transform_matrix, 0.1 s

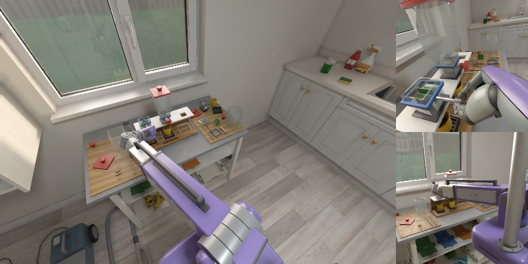R 754 -27 199, 73 -10 -67, -14 -99 0, 0, tips 15 38 122, 16 61 122, 7 33 70, -8 29 65, -17 31 56. Base. Camera 23 124 874, 58 -41 -71, -58 -82 0
matrix: 0.666 -0.136 0.733 0.754 -0.091 -0.991 -0.102 -0.027 0.740 0.001 -0.673 0.199; gripper: 0.000; thumb: 0.015 0.038 0.122; index: 0.016 0.061 0.122; middle: 0.007 0.033 0.070; ring: -0.008 0.029 0.065; little: -0.017 0.031 0.056
base: 0.000 0.000 0.000

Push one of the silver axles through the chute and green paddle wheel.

matrix: 0.666 -0.136 0.733 0.760 -0.090 -0.991 -0.102 -0.028 0.740 0.002 -0.672 0.199; thumb: 0.017 0.053 0.115; index: 0.018 0.047 0.118; middle: 0.007 0.032 0.070; ring: -0.008 0.029 0.063; little: -0.017 0.031 0.057
